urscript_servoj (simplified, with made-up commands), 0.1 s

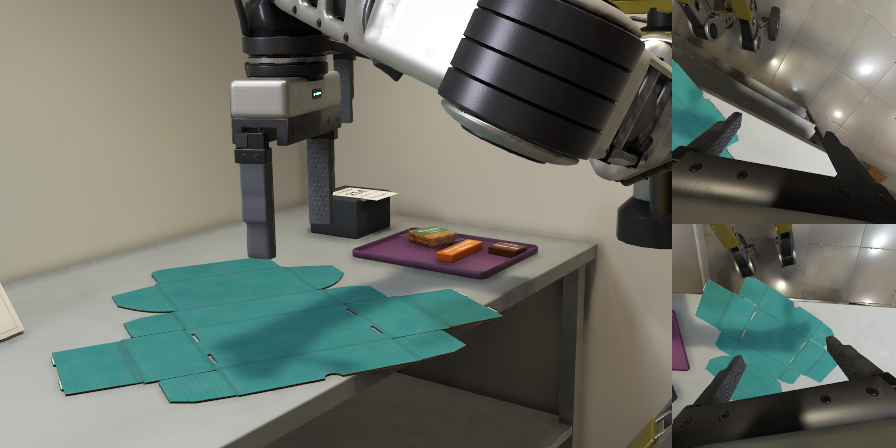R joints 118 5 -90 79 -63 97 -104, 401 43 294, 0 0 -100, 0 100 0, 110. L joints 153 79 -130 123 111 -103 42, 313 340 242, 0 0 -100, 0 100 0, 110. Torso joints 348. Base. Camera 23 982 406, 36 -91 -23, -93 -36 -3
right: servoj([2.0530, 0.0885, -1.5791, 1.3860, -1.1026, 1.6873, -1.8172])
right: rq_move(0)
left: servoj([2.6726, 1.3870, -2.2721, 2.1441, 1.9305, -1.8038, 0.7323])
left: rq_move(0)
set_torso([0.348])
set_base([0.000, 0.000, 0.0000])

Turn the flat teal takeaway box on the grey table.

right: servoj([2.0535, 0.0865, -1.5794, 1.3849, -1.1025, 1.6882, -1.8168])
left: servoj([2.6738, 1.3902, -2.2716, 2.1455, 1.9290, -1.8045, 0.7319])
set_base([0.000, 0.000, -0.0899])
